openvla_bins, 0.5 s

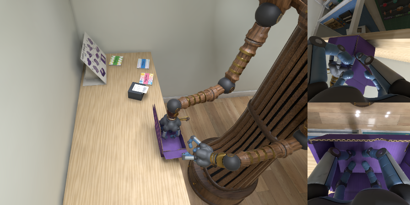R 98 210 1295, -6 68 73, -57 58 -58, 34, tips 0 -27 179, 26 0 178, 0 27 179, -27 0 179. L 192 291 1156, -68 -1 74, 6 100 7, 17, tips 0 2 180, 34 0 132, 0 -34 132, -35 1 132. Base. Camera 1107, 5 -68 -73

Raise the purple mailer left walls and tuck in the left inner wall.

128 128 128 128 128 128 47 128 127 128 128 128 128 128 128 128 128 128 128 123 91 109 128 157 130 12 128 128 128 128 128 128 128 128 128 129 128 128 128 128 128
